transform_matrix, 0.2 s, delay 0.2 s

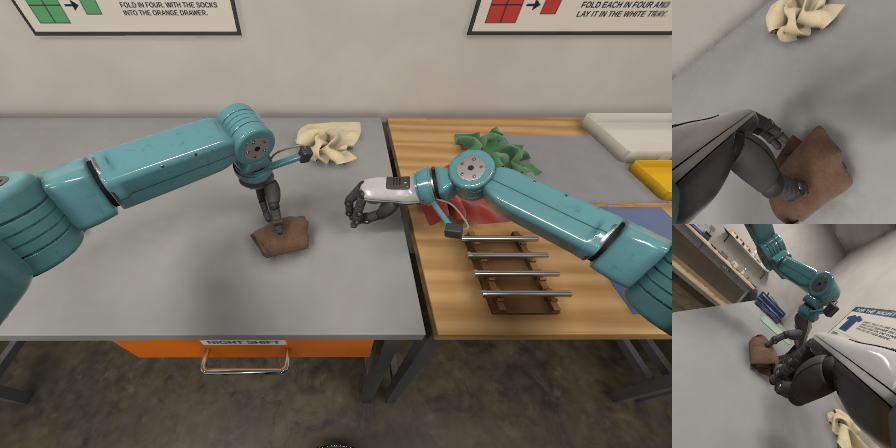R 548 -40 890, 8 45 -89, 15 88 46, 0, tips 12 44 122, 24 47 125, 4 52 126. L 573 130 861, -36 -16 -92, -84 -37 40, 62, tips 15 -8 124, 21 -85 126, 4 -85 126. Base. Head 0 49. Camera 163 0 1317, 66 0 -75, 0 -100 0
right matrix: -0.985 0.153 0.078 0.548 0.172 0.875 0.452 -0.040 0.000 0.459 -0.889 0.890; gripper: 0.000; thumb: 0.012 0.044 0.122; index: 0.024 0.047 0.125; middle: 0.004 0.052 0.126
left matrix: 0.407 -0.839 -0.362 0.573 -0.913 -0.373 -0.163 0.130 0.002 0.397 -0.918 0.861; gripper: 0.062; thumb: 0.015 -0.008 0.124; index: 0.021 -0.085 0.126; middle: 0.004 -0.085 0.126
base: 0.000 0.000 0.000
head: 0.001 0.850

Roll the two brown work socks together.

right matrix: -0.985 0.153 0.079 0.548 0.172 0.876 0.451 -0.040 0.000 0.458 -0.889 0.890; thumb: 0.013 0.043 0.122; middle: 0.005 0.049 0.126
left matrix: 0.406 -0.892 -0.199 0.584 -0.914 -0.396 -0.088 0.135 0.000 0.218 -0.976 0.862; gripper: 0.060; thumb: 0.015 -0.009 0.125; index: 0.021 -0.085 0.125; middle: 0.004 -0.085 0.125
